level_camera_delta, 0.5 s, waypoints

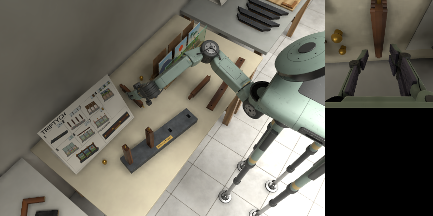R -164 1290 898, -44 77 47, -73 0 -68, 46. Base. Camera 1360, 0 85 53, 100 0 0

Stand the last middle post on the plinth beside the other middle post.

R494537506500500501485 B500500500
